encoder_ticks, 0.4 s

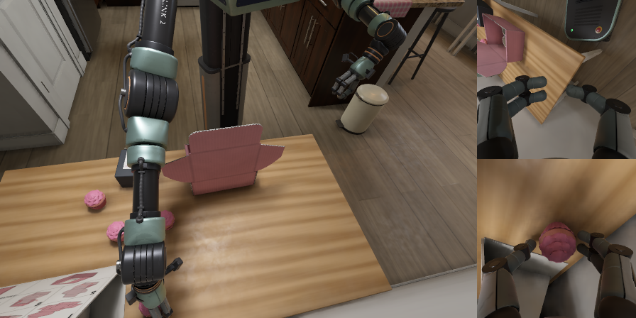R joints 31 30 33 16 -60 -33, 510 -595 816, 8 -23 -97, 98 20 4, 64, tips 0 -41 146, 12 40 146, -12 40 147. L joints -25 46 125 73 -77 -69, 303 221 976, 1 -58 -82, -1 82 -58, 26, tips 0 22 129, 12 -21 130, -12 -21 130. Torso joints 851. Base. Camera 650 -478 1506, -46 37 -81, 55 83 6
2401,2392,2419,2234,1368,1668,64,0,-41,146,12,40,146,-12,40,147,1767,2571,3468,2881,1174,1264,26,0,22,129,12,-21,130,-12,-21,130,851,0,0,2048

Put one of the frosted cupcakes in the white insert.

2402,2393,2418,2234,1368,1668,34,0,-29,145,12,28,147,-12,28,147,1767,2571,3469,2881,1174,1264,26,0,22,130,12,-21,130,-12,-21,130,851,0,0,2048
